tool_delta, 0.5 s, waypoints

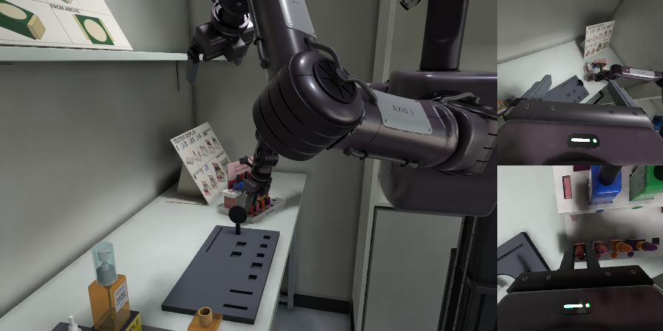R 2 506 1168, -27 94 21, 61 0 79, 19. L -72 15 773, -27 62 74, 78 -31 55, 110. Base. Camera 559, 0 29 96, 100 0 0

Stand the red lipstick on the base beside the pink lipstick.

R497500508500500500494 L500500500500500500500 B500500500
